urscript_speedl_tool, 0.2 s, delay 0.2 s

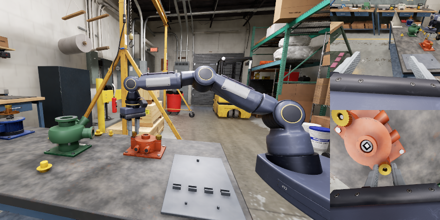R -142 227 695, 0 100 0, -68 0 -73, 27. L 409 -56 60, -95 24 21, 23 7 97, 110. Base. Camera 1145, 0 17 99, 100 -2 0

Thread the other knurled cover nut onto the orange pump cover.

speedl(in_tool([0.000, 0.000, -0.003, -0.01, 0.00, 2.21]), a=5) # right
rq_move(254) # right
speedl(in_tool([0.000, 0.000, 0.000, 0.00, 0.00, 0.00]), a=5) # left
rq_move(0) # left
set_base([0.000, 0.000, 0.00])
